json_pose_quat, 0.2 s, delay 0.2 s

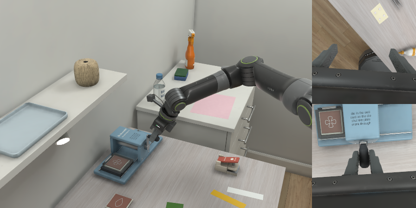R 401 -682 136, 29 -31 -91, -74 -67 0, 21. L 641 234 136, 0 0 -100, 0 -100 0, 110. Camera 811 398 955, -31 -81 -50, -93 36 0
{"right": {"position": [0.401, -0.682, 0.136], "rotation": [0.085, 0.893, -0.395, 0.198], "gripper": 0.021}, "left": {"position": [0.641, 0.234, 0.136], "rotation": [0.001, -1.000, 0.000, 0.001], "gripper": 0.110}}

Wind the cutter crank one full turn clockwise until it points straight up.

{"right": {"position": [0.380, -0.702, 0.127], "rotation": [0.087, 0.893, -0.394, 0.199], "gripper": 0.017}, "left": {"rotation": [0.001, -1.000, 0.000, 0.000]}}
